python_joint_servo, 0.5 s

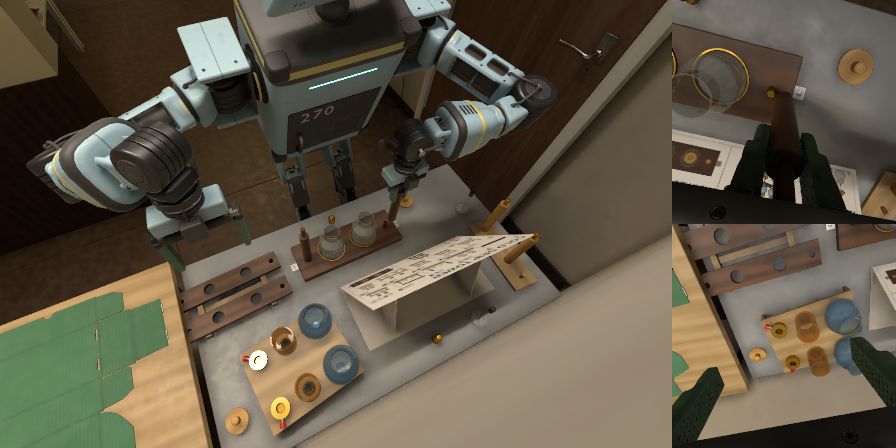R joints 93 75 -43 122 -87 110 -135, 401 -386 1104, 17 -1 -98, 0 100 -1, 110. L joints 101 31 -93 130 77 -90 99, 329 91 902, 1 1 -100, 0 100 1, 25. Torso joints 443. Base. Camera 719 -295 1604, -46 23 -86, 44 90 0
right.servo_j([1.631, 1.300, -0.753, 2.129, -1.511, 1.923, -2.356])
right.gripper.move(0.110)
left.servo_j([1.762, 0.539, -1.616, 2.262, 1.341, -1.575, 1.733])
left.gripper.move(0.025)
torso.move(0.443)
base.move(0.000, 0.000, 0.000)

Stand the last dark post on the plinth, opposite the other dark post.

right.servo_j([1.630, 1.301, -0.752, 2.129, -1.511, 1.922, -2.357])
left.servo_j([1.723, 0.477, -1.642, 2.219, 1.283, -1.561, 1.756])
left.gripper.move(0.000)
